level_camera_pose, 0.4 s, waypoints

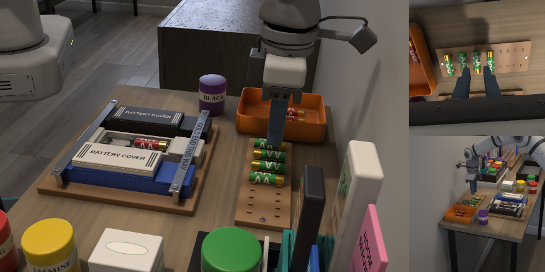R 106 297 486, 0 100 1, -19 0 -98, 21. Camera 376, 1 53 85, 100 -2 0
R526574372500600501481500402021

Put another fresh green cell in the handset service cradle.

R524580365500600500481500402021
